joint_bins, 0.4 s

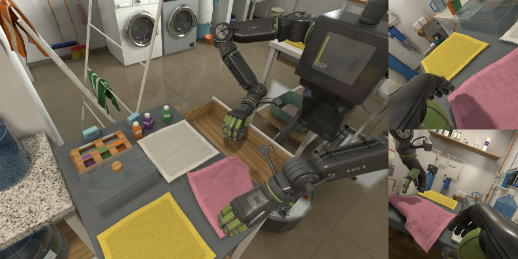R joints 77 44 -123 124 156 68 -50, 472 -91 906, 51 34 -79, 84 1 54, 30, tips 15 24 124, 21 69 125, 4 69 125, -12 70 122, -27 72 109. L joints 89 19 -115 53 93 -31 27, 692 119 899, 0 -9 -100, -97 25 -2, 86, tips 15 4 124, 21 -97 125, 4 -97 125, -12 -98 121, -27 -95 107. Torso joints 448. Base. Camera 982 231 1495, -48 -53 -70, -78 62 6

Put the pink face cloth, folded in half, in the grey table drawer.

128 128 128 128 128 128 128 79 128 128 128 128 128 128 128 128 128 128 128 128 128 128 128 127 120 111 124 121 135 156 227 128 128 128 128 128 128 128 128 128 128 128 128 128 128 128 128 128 128 128
